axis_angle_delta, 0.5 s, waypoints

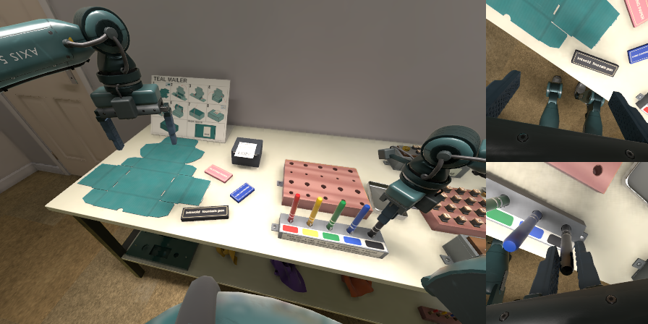R 299 -415 127, 1 -1 -100, 29 -96 1, 20. L 506 139 281, 0 0 -100, 0 -100 0, 110. Base. Camera 113 -16 513, 76 -14 -64, -19 -98 0

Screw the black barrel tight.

right position: 0.0 0.0 0.0; rotation: 0.02 0.01 -1.00 3.3; gripper: 0.0
left position: 0.0 0.0 0.0
base: 0.0 0.0 0.0
